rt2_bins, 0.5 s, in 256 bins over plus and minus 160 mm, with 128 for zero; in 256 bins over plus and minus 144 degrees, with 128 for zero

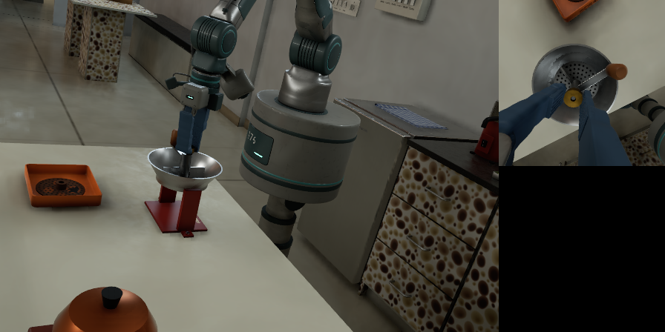R 517 256 180, 1 -1 -100, -78 -63 0, 28. Camera 1035 1236 580, -54 -77 -35, -84 49 22

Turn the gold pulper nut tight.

0 127 139 128 128 128 78 255
